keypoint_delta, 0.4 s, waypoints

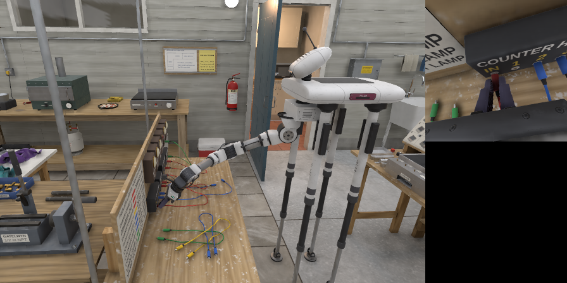R -257 819 1137, -63 77 -5, -4 2 100, 12. Base. Camera 889, 0 37 93, 100 -1 0

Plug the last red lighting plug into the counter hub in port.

R491503501496498510497497485
